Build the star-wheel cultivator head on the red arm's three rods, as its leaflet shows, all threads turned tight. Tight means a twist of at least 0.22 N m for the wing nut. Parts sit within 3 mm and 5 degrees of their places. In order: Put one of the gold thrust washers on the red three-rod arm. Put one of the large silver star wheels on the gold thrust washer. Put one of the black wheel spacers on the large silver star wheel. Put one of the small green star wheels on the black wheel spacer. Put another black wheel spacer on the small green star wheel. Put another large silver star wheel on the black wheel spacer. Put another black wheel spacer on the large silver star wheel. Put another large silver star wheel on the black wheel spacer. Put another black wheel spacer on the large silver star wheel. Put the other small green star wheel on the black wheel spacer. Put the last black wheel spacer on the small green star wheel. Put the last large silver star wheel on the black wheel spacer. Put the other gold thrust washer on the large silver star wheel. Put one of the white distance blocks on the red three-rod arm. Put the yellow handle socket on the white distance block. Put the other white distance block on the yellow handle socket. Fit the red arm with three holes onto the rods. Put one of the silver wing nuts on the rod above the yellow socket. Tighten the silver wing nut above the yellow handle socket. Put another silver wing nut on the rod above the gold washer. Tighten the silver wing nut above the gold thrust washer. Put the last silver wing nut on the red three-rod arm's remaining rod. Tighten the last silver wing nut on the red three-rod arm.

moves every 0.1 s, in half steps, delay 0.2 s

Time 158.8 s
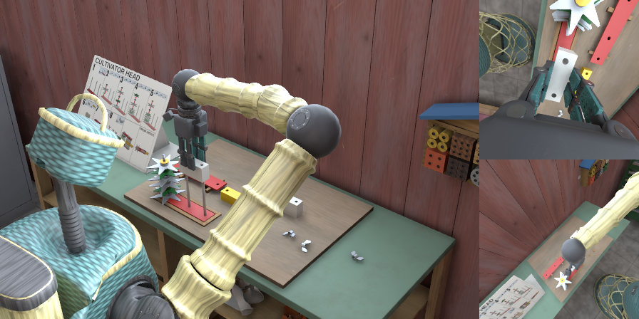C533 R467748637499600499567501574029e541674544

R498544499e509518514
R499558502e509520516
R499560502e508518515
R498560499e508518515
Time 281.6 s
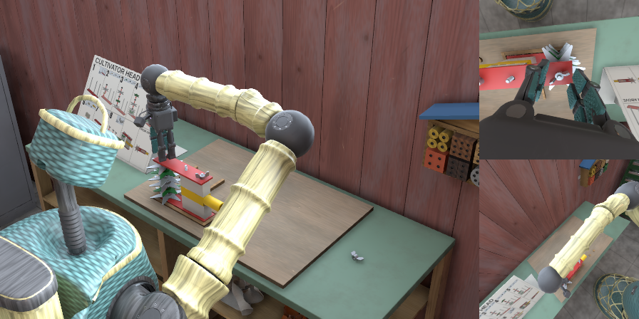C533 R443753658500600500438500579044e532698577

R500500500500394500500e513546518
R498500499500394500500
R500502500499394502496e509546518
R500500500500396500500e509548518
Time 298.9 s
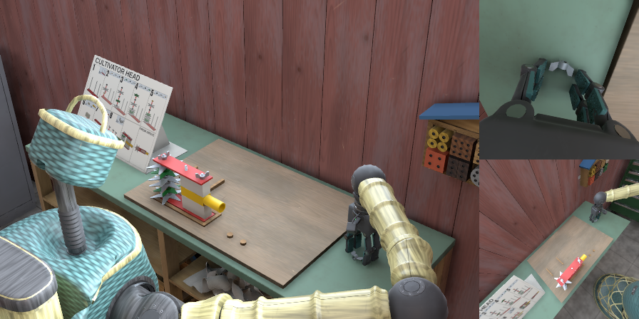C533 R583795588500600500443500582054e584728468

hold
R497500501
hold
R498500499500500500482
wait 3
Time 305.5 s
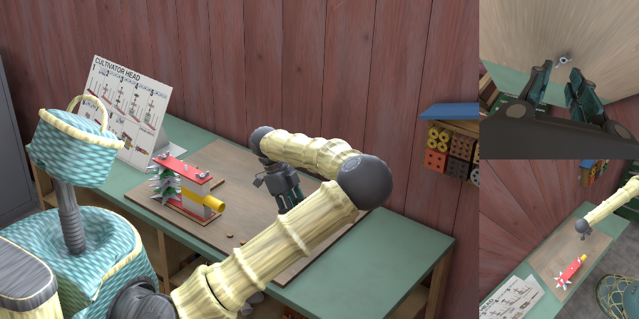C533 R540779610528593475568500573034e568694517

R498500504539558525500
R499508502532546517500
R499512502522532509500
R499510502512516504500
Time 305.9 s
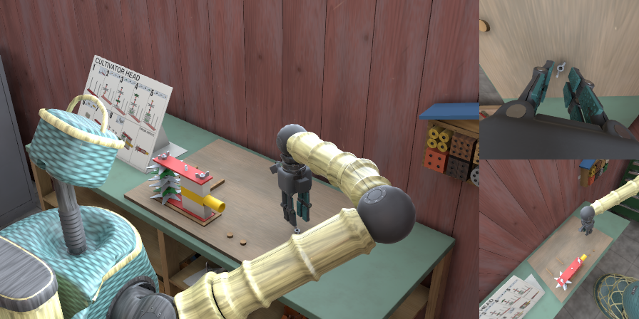C533 R539780610502600495592500539029e575701501

hold
hold
hold
hold
hold
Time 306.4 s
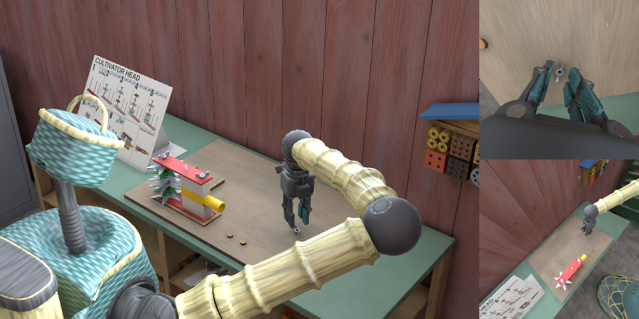C533 R539781610500600500595500532029e576702498

hold
R501502498
Re505508496
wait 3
R500518500
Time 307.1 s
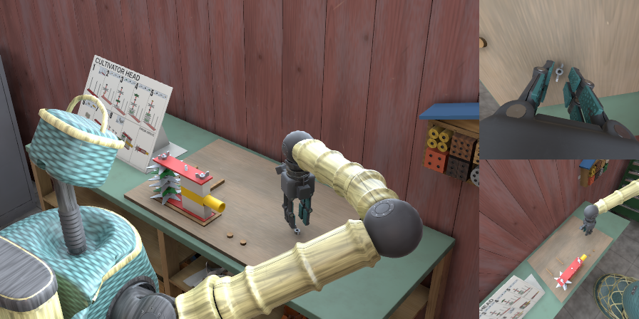C533 R540781610500600500595500532029e576703497

R501536498500502500500
R501540498
R501532498
R500518500
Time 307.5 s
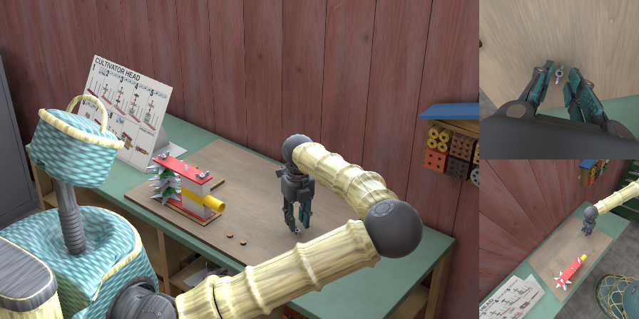C533 R540786610500600500595500532029e577705498

hold
hold
R500498500500500500470
hold
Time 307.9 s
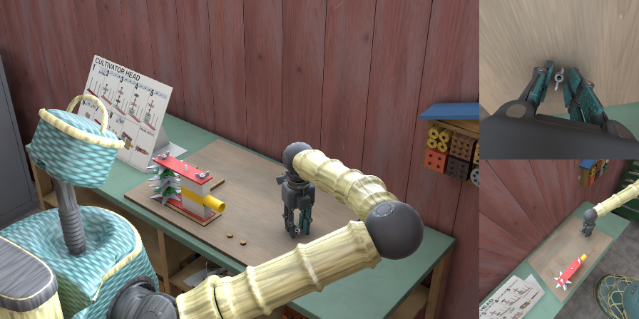C533 R540790610500600500595500532029e577705499

hold
hold
R497500501
Re504508500
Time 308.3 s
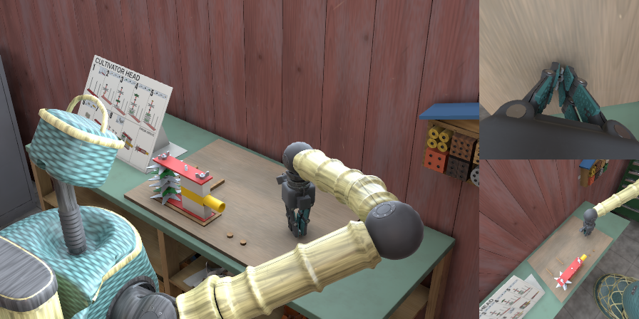C533 R540790610500600500595500532011e577705499

hold
R500500500
hold
R499496502
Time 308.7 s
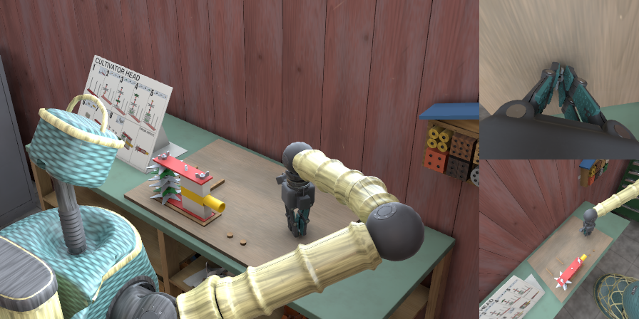C533 R540790610500600500595500532011e578706499

R491474504500494500500
R477446508500484500500
R454424519500464500500
R433416528500448500500e480470537
R419416534500438500500e479472548
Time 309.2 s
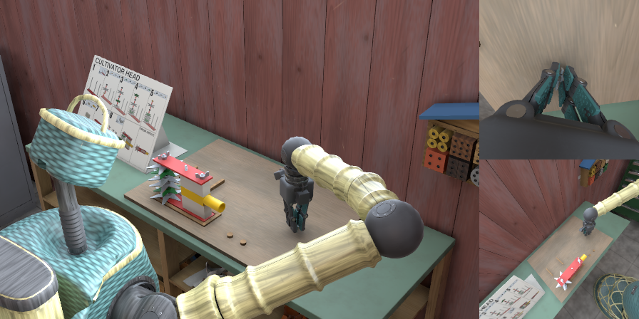C533 R537782611500600500592500540011e575701500

R416420535499434502500e476472553
R414418534499432502500e473470556
R413420536500432500500e469470558
R411426536500432500500e469474563
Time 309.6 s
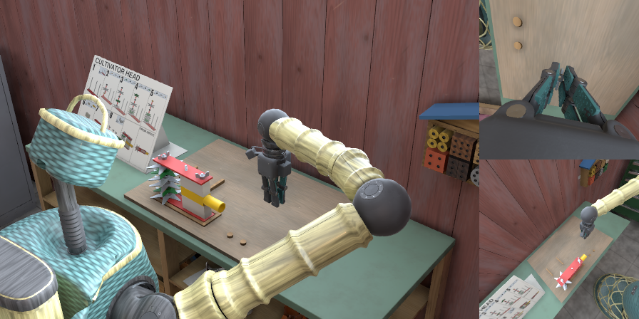C533 R520763618500600500563500578011e570695512

R407434539499432502500e468480569
R401454542499430502500e465486579
R393472545501430503500e461492586
R387488547502432501500e459498591
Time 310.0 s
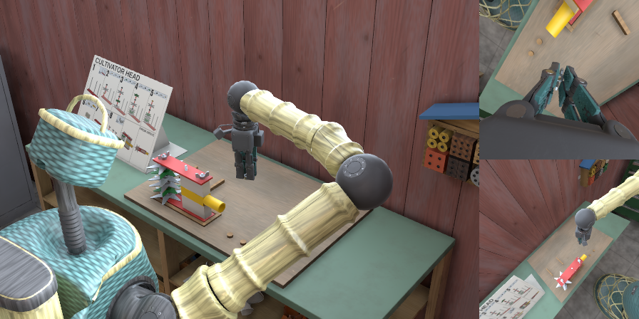C533 R499748626500600500516500599011e562690527

R388498545502432501500e457506595
R391502544501436503500e453510593
R400506540501442503500e454512587
R425516531502456501500e465514565
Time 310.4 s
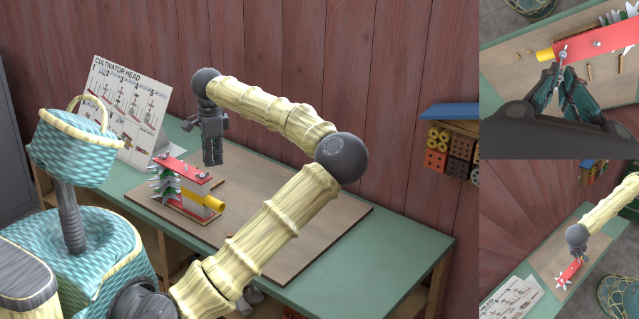C533 R475745636500600500464500593011e552690548

R453524520502472501500e479516543
R480518508500486500500
R495506502
hold
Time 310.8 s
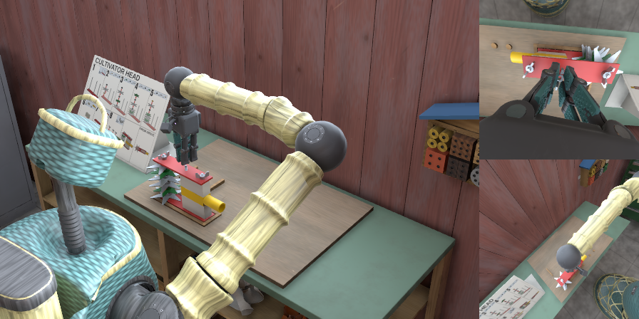C533 R461749642500600500439500579011e546692558

hold
hold
R500502500
R500506500
R499508502
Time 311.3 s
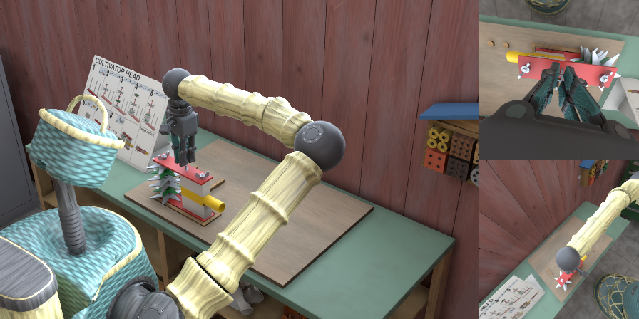C533 R460749642500600500438501579011e546692558

R499510502
R500510500
R500508500
R500496500
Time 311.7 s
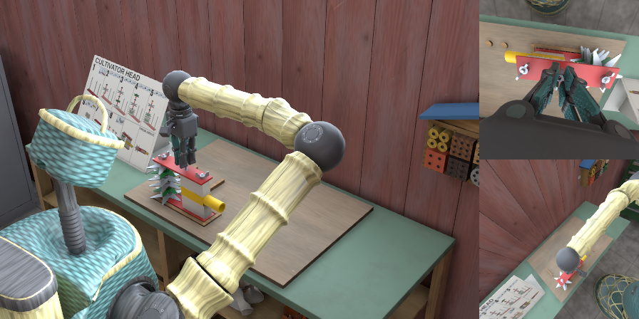C533 R460751642501600500438501579011e546693559

hold
hold
hold
hold
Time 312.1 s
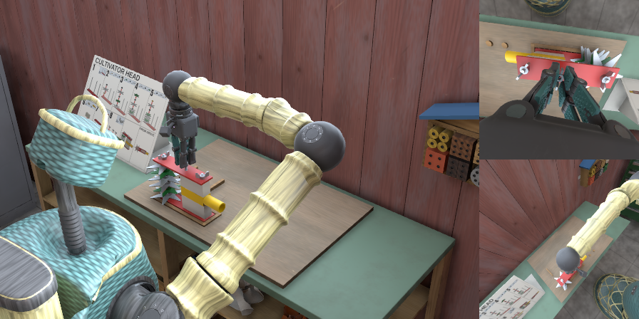C533 R460751642501600500438500579011e546693558

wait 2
R501502503
R501504503
R497502501
R497502501502500501500
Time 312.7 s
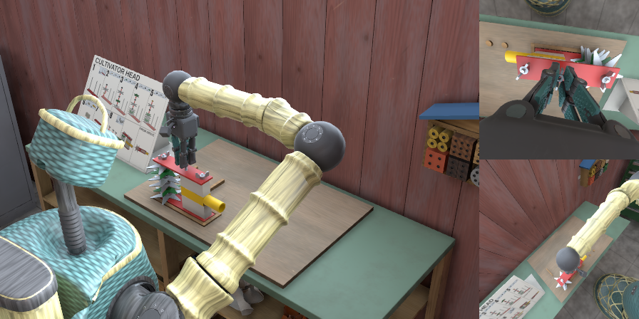C533 R461751643500600500438501579011e546693559

R496502500
R496502498
hold
R499500497
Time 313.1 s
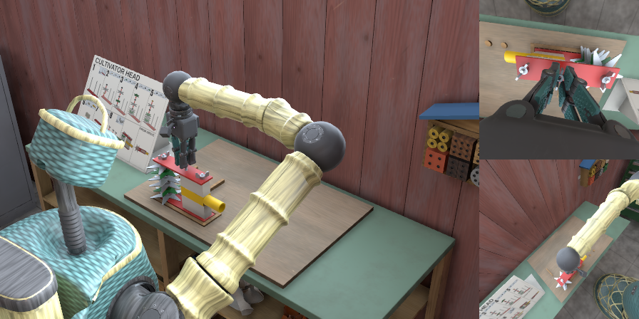C533 R460751642500600500438500579011e546693558

hold
R501500498
R502500501
hold
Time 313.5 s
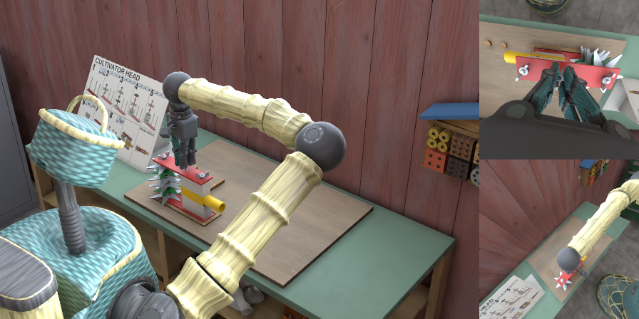C533 R460751642500600501438500579011e547693558

R501500503
R499500502
R497500501
R498502499
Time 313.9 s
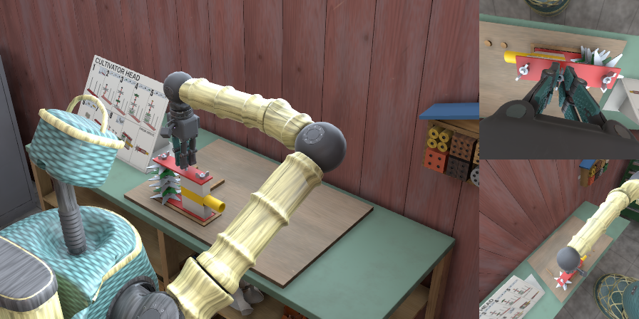C533 R461751642500600500438500579011e547693558

R498506499
R498508499
R500508500
R500508500
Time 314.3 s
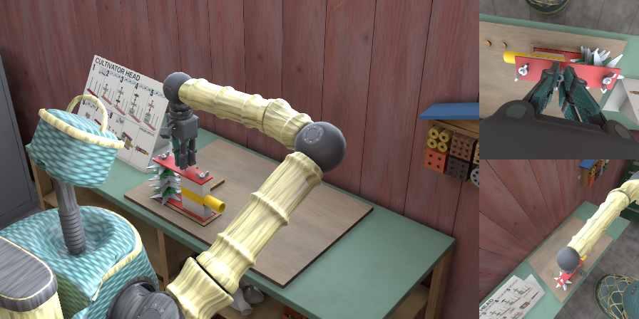C533 R460752642500600500438500579011e547693558

R498508499
R498506499
hold
hold
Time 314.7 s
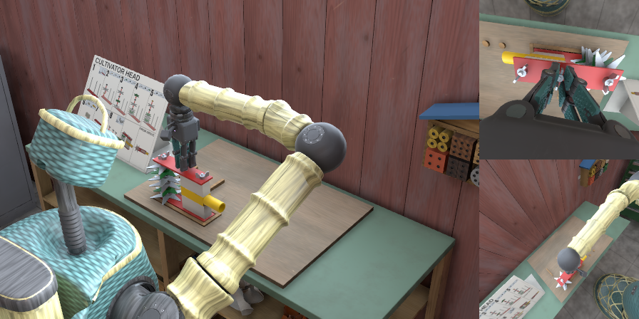C533 R461754642500600501438500579011e547693558

R500498500498546499510e491484495
R500492500498592499500
R500490500500608500500e472444476
R498492499500608500500e470444475
R500498500500610500500e465444477
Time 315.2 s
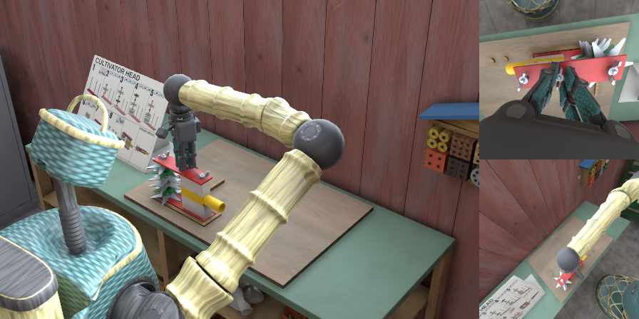C533 R461753642500600500478500598021e543686555

R500500500498614499490
R500498500501616498491e454440476
R500498500501614498500
R500500500500614500500e443440475
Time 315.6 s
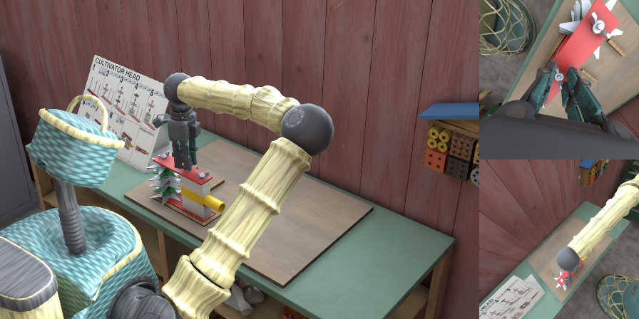C533 R461752642500600499558501581014e534673550

R500500500498616499500e438440476
R500498500499616497500e433442478
R500498500499614497500
R500498500501614498500e420444476
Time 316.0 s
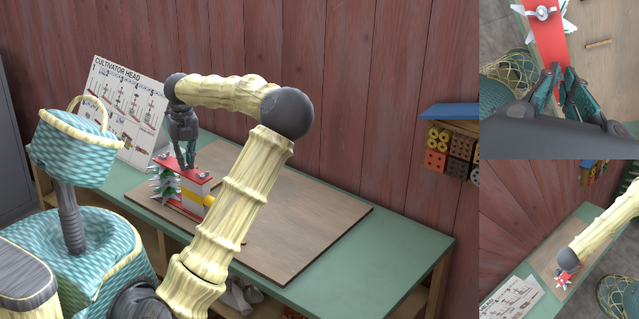C533 R461752642500600499600501508013e521660545

R500500500501614498500
R500500500501614498500e407450480
R500500500498614499500
R498498499498614499500e397460484
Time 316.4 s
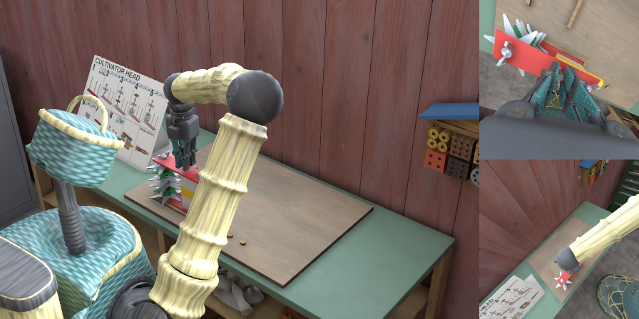C533 R461752642500600500571500429013e502648540

R500498500499614497500
R500500500501614498500e388472489
R500500500501612498532
R500500500501576498500e425488497
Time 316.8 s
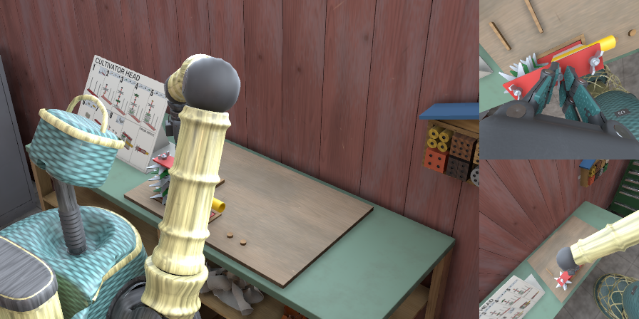C533 R461752642500600500492500400013e479641537

R499498502500530500500
R502500501
R503500499500496500500
R498500499500460500500
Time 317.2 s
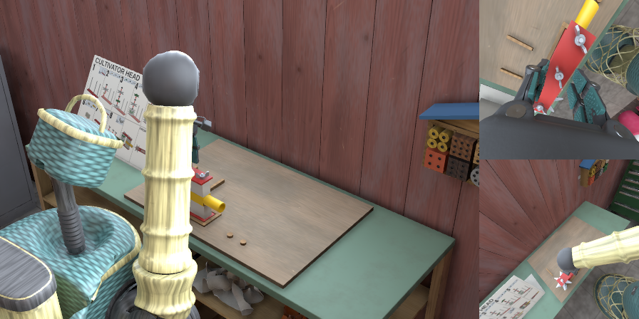C533 R460752643499600500449500414045e470639536

R496500498500418500500
R503502499500394500500e604522510
R502500501500388500500
R499500502500390500500e608536514
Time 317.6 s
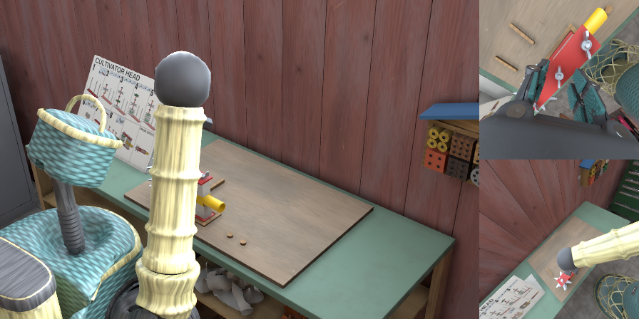C533 R460752642500600500487500401045e484642537

R497500501499390502500
R500500500499390502500
R500500500501390503500e592548519
R498500499501390503500
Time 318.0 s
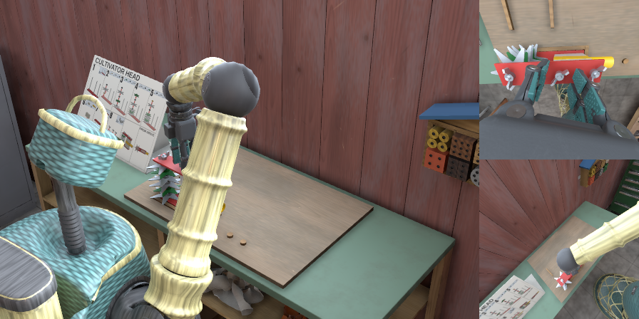C533 R460752642500600500566500425045e506650541

R500500500500390500500e581556522
R500500500500390500500
R498500499499390502500e568560525
R498500499499388502500
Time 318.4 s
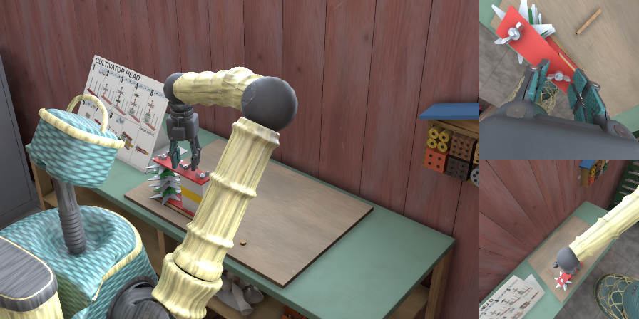C533 R461752642500600500600500499045e523662545

R499502502502388501500e555560525
R499502502502390501500
R498500499500390500500e545560526
R498500499500390500500
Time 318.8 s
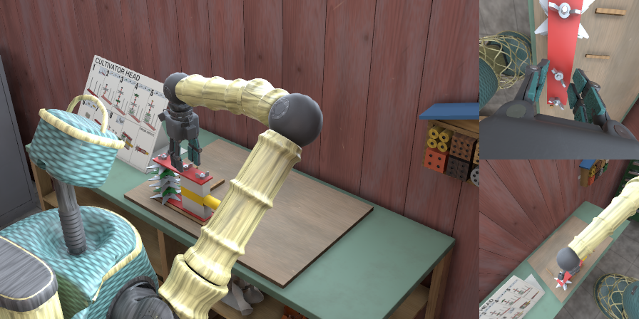C533 R461752642500600500567500574045e536675550

R500500500499390502500e538560527
R500500500499390502500
R500502500500388500500e528556524
R498502499500388500500e525558525
